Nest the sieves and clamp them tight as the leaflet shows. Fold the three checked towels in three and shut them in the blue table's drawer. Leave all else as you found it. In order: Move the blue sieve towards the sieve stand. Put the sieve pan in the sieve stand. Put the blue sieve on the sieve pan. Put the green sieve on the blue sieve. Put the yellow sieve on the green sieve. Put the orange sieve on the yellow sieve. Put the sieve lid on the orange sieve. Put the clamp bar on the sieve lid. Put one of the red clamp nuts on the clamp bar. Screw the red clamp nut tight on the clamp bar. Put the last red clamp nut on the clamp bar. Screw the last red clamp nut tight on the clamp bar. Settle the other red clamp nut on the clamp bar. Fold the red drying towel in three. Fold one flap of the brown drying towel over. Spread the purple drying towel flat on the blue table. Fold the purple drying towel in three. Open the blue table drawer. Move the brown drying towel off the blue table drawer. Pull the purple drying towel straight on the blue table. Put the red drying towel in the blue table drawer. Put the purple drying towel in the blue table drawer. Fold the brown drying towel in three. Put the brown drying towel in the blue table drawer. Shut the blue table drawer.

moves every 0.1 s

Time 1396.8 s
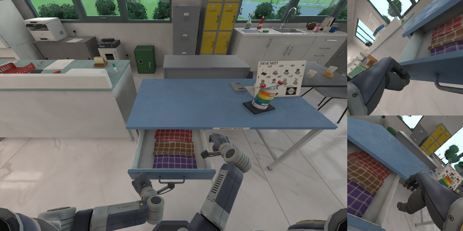C544 R553648343500597524500476597050t515515624i521579625m504579625r487579622l472582609e511624246 L461685313480594528555534423000t515459624i521449626m504451625r487449622l472447609e413626261 E500544

L500500502
L501500504
L501499505i500503499
L501499506
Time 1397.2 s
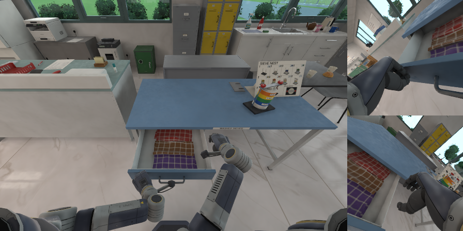C544 R553648343500597524500476597050t515515624i521579625m504579625r487579622l472582609e511624246 L461685315480594528555535424000t515459624i521449626m504451625r487449622l472447609e414626261 E500544

L500500507
L500500508501500501500
L501500509
L501500511502501501500
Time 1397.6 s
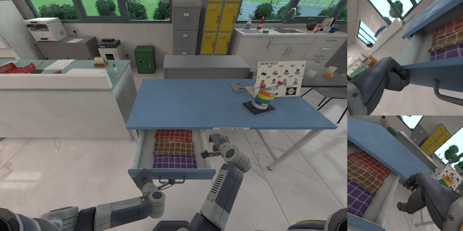C544 R553647344500597524500476597050t515515624i521579625m504579625r487579622l472582609e511624247 L461685319479593529555536424000t514461624i521452624m504452624r487449622l472447609e415627262 E500544

L501500515502502501500i500499500
L501500519502503501500
L502500520502504501500i501498501
L501500522502505502500
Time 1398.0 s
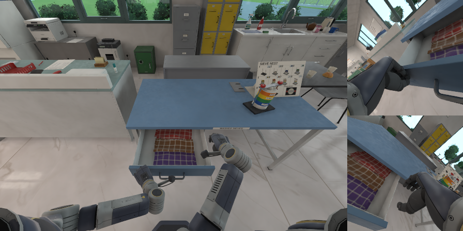C544 R553647344500597524500476597050t515515624i521579625m504579625r487579622l472582609e511624247 L461685324479592533552539424000t514461624i521452625m504453624r487449622l472447609e415627263 E500544

R501500501 L502500523501506502500
L502500525502507501500t500496498m500497501
L502501526502508501500i500498500
L502501527502508501500
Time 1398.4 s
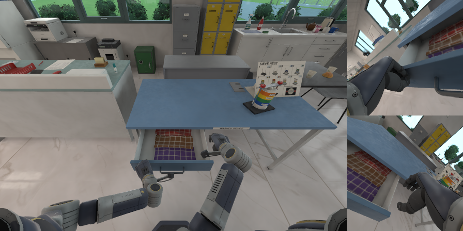C544 R553647344500597524500476597050t515515624i521579625m504579625r487579622l472582609e512624247 L461685334480590539543543421000t514462624i521452624m504454623r487449622l472447609e415625266 E500544

L502501527502508502500t500496499
L502501527502508502500i501497501
L502501527502508501500
L502501527502508501500e497492515
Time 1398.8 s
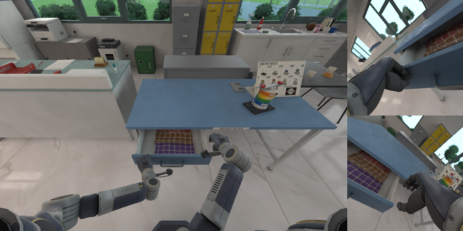C544 R553647344500597524500476597050t515515624i521579625m504579625r487579622l472582609e512624247 L461686343482588544535548419000t514461624i522451624m504454623r487449622l472447609e414624269 E500544

L502501526502508502500t500497499
L502501527502508502500
L502501527502509501500
L502501527502509501500
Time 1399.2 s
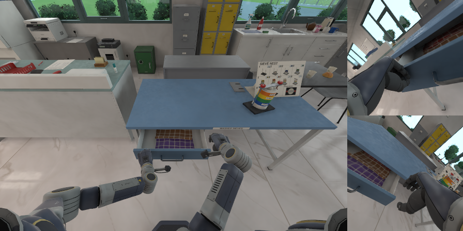C544 R553647344500597524500476597050t515515624i521579625m504579625r487579622l472582609e512624247 L461686353485585550526552419000t514461624i522451625m504455623r487449622l472447609e413621274 E500544

L502501527502508502500
L502501527502507502500t500497499i500499500
L502501526502507501500i499500500
L502501526502507501500
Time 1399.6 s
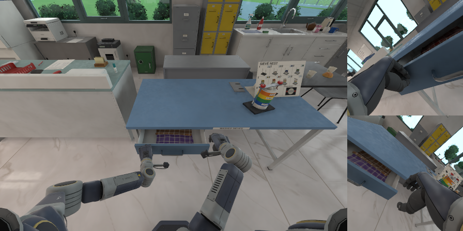C544 R553647344500597524500476597050t515515624i521579625m504579625r487579622l472582609e512624247 L462686362489583555518556419000t515462624i521451625m504456623r487449622l472447609e414619278 E500544

L501501527502507501500e503491516
L501501527501507501500e504490517
L501501527501507501500e505492516
L501501527502506501500i500501500e506493515
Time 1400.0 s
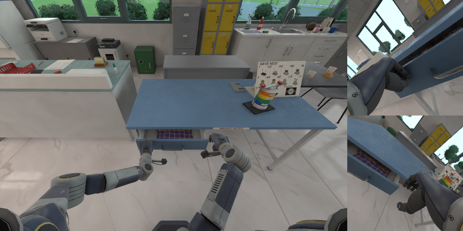C544 R553647344500597524500476597050t515515624i521579625m504579625r487579622l472582609e512624247 L461686372493580559511560421000t515462624i521451625m504456623r487449622l472447609e416616284 E500544

L501501527502506501500
L502501527501507501500
L502501525501506501500m499494503
L501500523501505501500m499493503
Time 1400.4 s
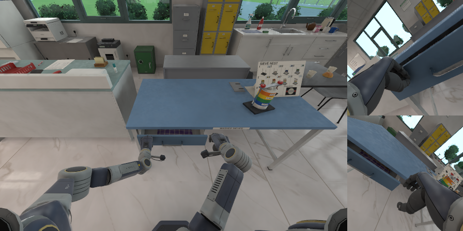C544 R553647344500597524500476597050t515515624i521579625m504579625r487579622l472582609e512624247 L462687380496578562506563422000t515462624i521451625m504457622r487450621l472447609e419615288 E500544

L501500521501505501500i500501500
L501500519
L501500517500503500500t500497498
L501500516
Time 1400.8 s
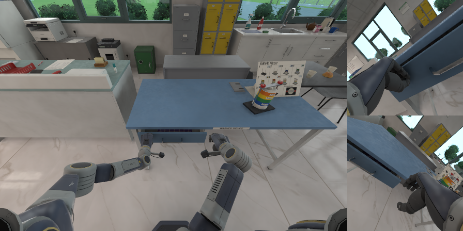C544 R553647344500597524500476597050t515515624i521579625m504579625r487579622l472582609e511624247 L462687386498577564502564423000t515463623i521452625m504457622r488452621l472447609e422614291 E500544

L501500516500503500500
L501500514
L501500513
L501500511
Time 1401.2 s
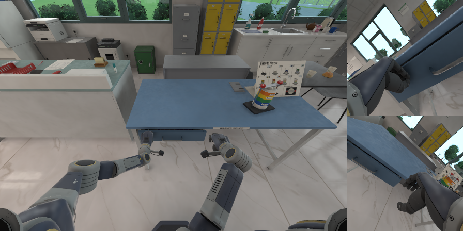C544 R553647344500597524500476597050t515515624i521579625m504579625r487579622l472582609e511624247 L462687390499576565501565424000t515463623i521452625m504457622r488452621l472447609e425613293 E500544

L501500509500502500500
hold
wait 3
L501499506
L501499507t501497499
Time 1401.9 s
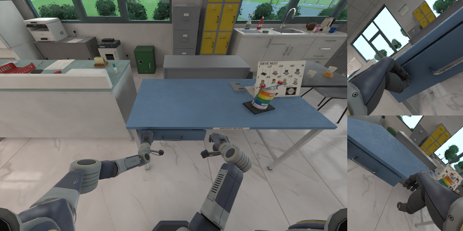C544 R553647344500597524500476597050t515515624i521579625m504579625r487579622l472582609e511624247 L462687391500576565501565424000t515463623i521452625m504457622r488452620l472447609e425613294 E500544

L501499509
L501499509
L501499509
L501499509
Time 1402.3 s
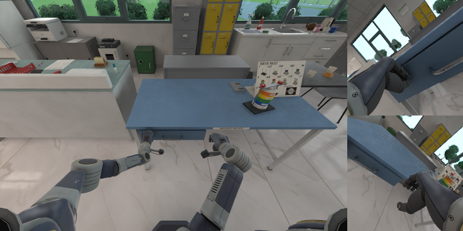C544 R553647344500597524500476597050t515515624i521579625m504579625r487579622l472582609e511624247 L462687392500576565501565424000t515463623i521452625m504457621r488452620l472447609e426613295 E500544

L501499510
L501499510t500496499
L501499509
L501499509
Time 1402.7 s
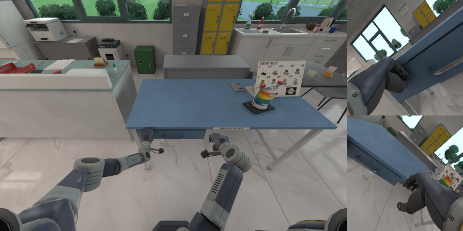C544 R553647344500597524500476597050t515515624i521579625m504579625r487579622l472582609e511624247 L462687394500576565501565424000t515463623i521452625m504457621r488452620l472447609e428612295 E500544

L501499508
L501499507
L501499507
hold
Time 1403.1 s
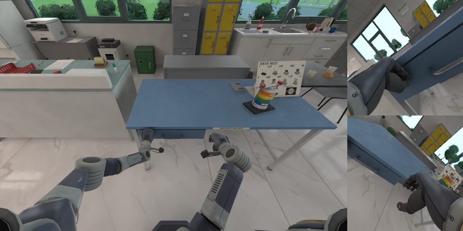C544 R553647344500597524500476597050t515515624i521579625m504579625r487579622l472582609e511624247 L462687395500576565501565424000t515463623i521452625m504458621r488452620l472447609e429612296 E500544

hold
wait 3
L501499507
L501499508
L501499509
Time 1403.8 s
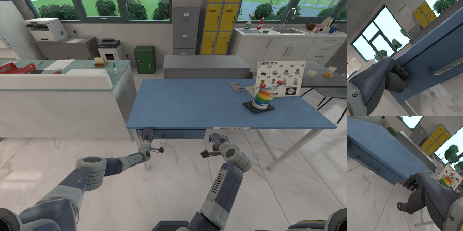C544 R553647344500597524500476597050t515515624i521579625m504579625r487579622l472582609e511624247 L462687395500576565501565424000t515463623i521452625m504458621r488453620l472447609e429612296 E500544

hold
L501500510
hold
L501500511
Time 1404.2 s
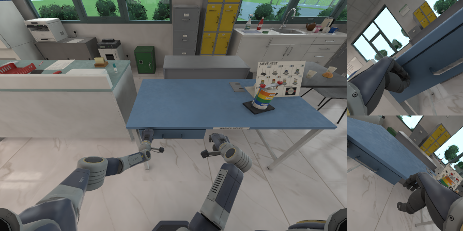C544 R553647344500597524500476597050t515515624i521579625m504579625r487579622l472582609e511624248 L462687396500575566501566425000t515463623i521453625m505459621r488453620l472447609e430613297 E500544

hold
Lt500496499
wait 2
Rt500499500i500501500r500501500l500501500 L501499508i500499500
Rt500498500i500502500m500502500r500502500l500502500 L501499504497502501500
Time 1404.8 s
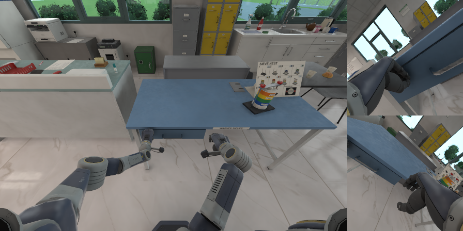C544 R553647344500597524500476597050t515514624i521579625m504579625r487580622l472582609e511624248 L462687396500575566501566425000t515464623i521453625m505459621r488453620l472447609e430613297 E500544

Rt500498500i500502500r500502500 L501498496
Rt500496500i500504500m500503500r500504500l500503500 L501497488497502500500e482495496
Rt500497500i500503500r500503500 L501496480496501500500e478496493
Rt500496500i500503500m500503500r500503500l500503500 L500495473e476498488
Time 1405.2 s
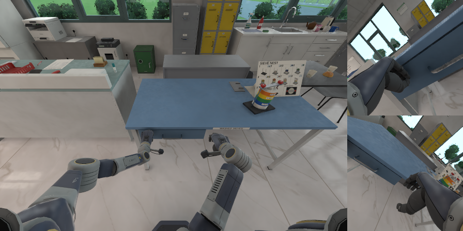C544 R553648343500597524500476597056t515511624i521582625m504582625r487583622l472585609e511624245 L462687390500577563500563423000t515462623i521451625m504451625r487449622l472447609e423612292 E500544

Ri500502500m500503500r500502500l500502500 L499494472497500500500t501499500i500499500m500498500r500498500l500499500
Rt500497500i500503500m500504500r500503500l500503500 L499494475496500500500t501504500i500494500m500494500r500494500l500494500
Rt500497500i500503500r500503500l501501500 L499493479496501500500t501507500i500491500m500491500r500492500
Rt500497500i500503500m500503500r500503500l500502499 L499491481496501500500t500506501r500493500l500494500
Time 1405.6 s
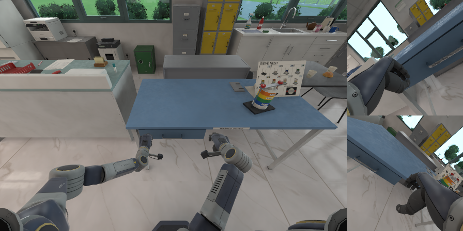C544 R553647343500597524500476597064t515507624i521586625m504586625r487587622l472589609e511624246 L461684379500581559500559419005t515465623i521446625m504444625r487444622l473443609e413611287 E500544

Rt500497500i500503500m500503500r500503500l500503499 L499488483495500500500t500507501i500491501m500492501r500492500l500493500
Rt500497500i500503500m500503500r500503500 L498487484495500500500t500505501i500493501m500494501r500493500l500492500
Rt500497500i500503500m500503500r500503500 L498487484495500500500t500507500i500492500m500492500r500492500l500491500e485490497
Rt500496500i500503500m500503500r500503500l500502499 L498488484495500500500t500503500i500496499m500496499r500497500l500495500
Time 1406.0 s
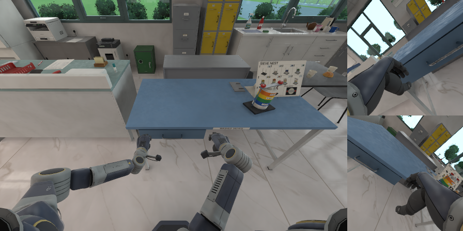C544 R553647343500597524500476597071t515504624i521590625m504590625r487590622l472592608e511624246 L460679371501585553500553415022t515472624i521436626m503435626r487434622l473433609e406608283 E500544

Ri500503500m500503500r500503500l500503499 L498488485495500501500t500507500i500492500m500492500r500493500l500492500
Rt500497500i500503500m500503500r500503500l500503499 L498487485495500500500t500504500i500496500m500496500r500496500l500496500
Rt500497500i500503500m500503500r500503500l500503499 L498487485495500500500t500509500i500491500m500491500r500491500l500491500
Rt500496500i500503500m500503500r500504500l500502499 L498486486495500500500t500503500i500496500m501497500r500496500l500496500
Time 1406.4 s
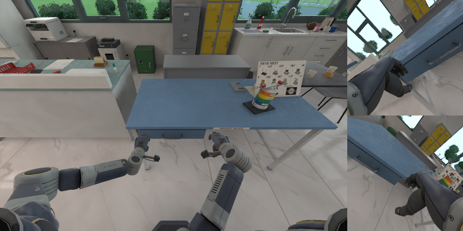C544 R553647343500597524500476597079t515500624i521594625m504594625r487594622l472595607e511624246 L459674365500589546500546411036t515479624i521428625m503428625r487427622l473425609e400603282 E500544

Ri500503500m500503500l500503499 L498486486495500500500t500509500i500490500m501491500r500490500l500490500
Rt500497500i500504500m500504500r500503500l500503499 L498485487495500500500t500503500i500496500m500497500r500496500l500497500e490484502
Rt500497500r500503500l500503498 L498484488496500501500t500511500i500490500m500490500r500490500l500490500e491482504
Rt500496500i500503500m500504500r500504500l500503499 L498484489496500501500t500503500i500498500m500497500r500498500l500498500
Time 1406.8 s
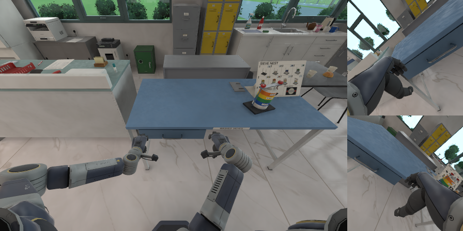C544 R553647343500597524500476597087t514496624i521598625m504598625r487598622l472598606e511624246 L458669359500592540500540408049t515485624i521421625m504421625r487420622l473418610e395597282 E500544

Ri500503500 L498484489495500500500t500510500i500491500m500490500r500491500l500492498
Rt501497500i500503500m500504500r500504500l500504498 L498483488495500500500t500503500i500497500m500497500r500498500l500499499
Ri500502500l500503499 L497483488495500500500t500510500i500490500m500490500r500490500l499490497
Rt500497499i500503499m500504500r500504500l500503498 L497484489495500500500t500503500i500497500m500497500r500497500l499494498
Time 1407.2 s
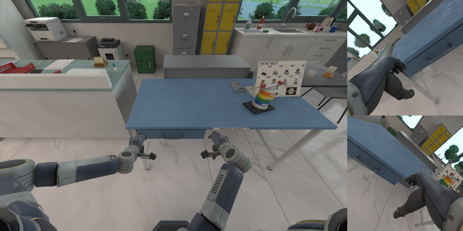C544 R553648343500597524500476597096t515491624i521602625m504602625r487603622l472601604e511624246 L457662354500594534500534406066t515494624i521413626m504413625r487413622l473414610e391590281 E500544

Rl500502499 L498484489496500500500t500510500i500490500m500490500r500490500l499489496e493480503
Rt500497499i500502499m500503500r501502500l500503498 L498484489496500500500t500504500i500497500m500497500r500496500l500495498e494480503
L498486490496500500500t500510500i500490500m500490500r500490500l500492497
Ri500501500r500501500 L499488492496500500500t500504500i500496500m500496500r500496500
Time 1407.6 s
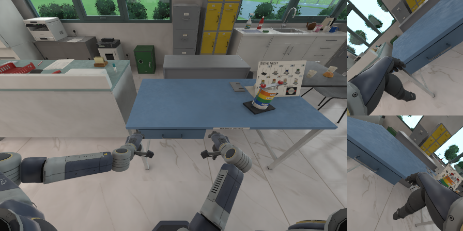C544 R553648343500597524500476597096t515489623i521605624m504606625r488606622l473602604e511624246 L456655350500596527500527404084t515502624i521404626m504404626r487403622l473404607e388582282 E500544

L499492494t500508499i500493499m500491500r501492499l499493496
L500495496499500500500i500495499r501494499l499493496
Ll499494497
hold
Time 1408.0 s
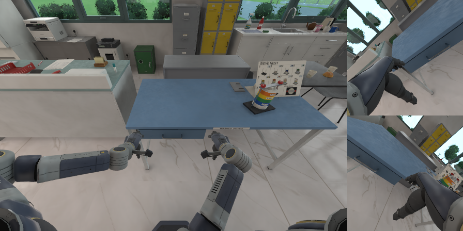C544 R553647343500597524500476597096t515488623i521606624m504606625r487607622l473601604e511624246 L455653347500597524500524403096t515512623i521394624m504394626r488394621l472398604e387580282 E500544

L501499499
hold
hold
hold
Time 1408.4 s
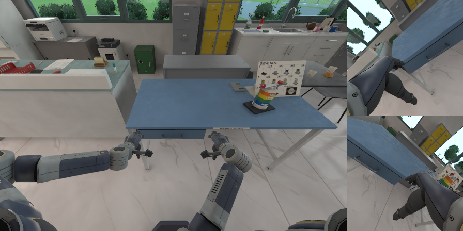C544 R553647343500597524500476597096t515488623i521606624m504606625r487607622l473601604e511624246 L455652347500597524500524403096t515512623i521394624m504394626r488393621l472395602e387580282 E500544

hold
hold
hold
hold
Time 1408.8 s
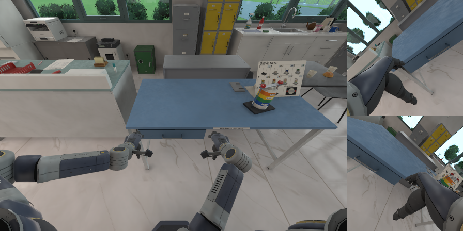C544 R553647343500597524500476597096t515488623i521606624m504606625r487607622l473601604e511624246 L455652347500597524500524403096t515512623i521394624m504394626r488393621l472395602e387580282 E500544

done
